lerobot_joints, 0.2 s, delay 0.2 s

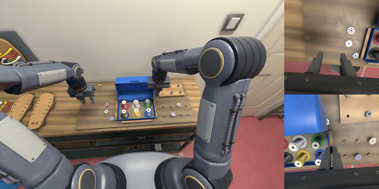R joints -29 38 -20 96 -10 52 19, 479 -120 133, 0 0 -100, -1 -100 0, 4. L joints 6 23 5 104 -27 55 14, 442 258 144, 0 0 -100, 0 -100 0, 40. Torso joints 551. Base. Head -4 53. Camera 46 -5 716, 59 -4 -80, -7 -100 0
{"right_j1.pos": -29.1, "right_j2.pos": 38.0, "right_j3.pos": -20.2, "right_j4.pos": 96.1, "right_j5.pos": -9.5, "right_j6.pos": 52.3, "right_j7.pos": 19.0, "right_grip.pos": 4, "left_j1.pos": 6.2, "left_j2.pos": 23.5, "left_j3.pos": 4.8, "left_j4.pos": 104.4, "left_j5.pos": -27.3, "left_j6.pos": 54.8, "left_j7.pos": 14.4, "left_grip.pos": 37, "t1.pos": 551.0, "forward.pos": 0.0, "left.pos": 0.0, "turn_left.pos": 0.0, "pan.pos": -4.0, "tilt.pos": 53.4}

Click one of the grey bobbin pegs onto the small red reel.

{"right_j1.pos": -38.2, "right_j2.pos": 45.0, "right_j3.pos": -18.8, "right_j4.pos": 90.2, "right_j5.pos": -6.4, "right_j6.pos": 54.7, "right_j7.pos": 28.2, "right_grip.pos": 0, "left_j1.pos": 6.2, "left_j2.pos": 23.4, "left_j3.pos": 4.8, "left_j4.pos": 104.4, "left_j5.pos": -27.3, "left_j6.pos": 54.8, "left_j7.pos": 14.4, "left_grip.pos": 37, "t1.pos": 550.8, "forward.pos": -0.1, "left.pos": -0.2, "turn_left.pos": 0.0, "pan.pos": -3.9, "tilt.pos": 53.3}
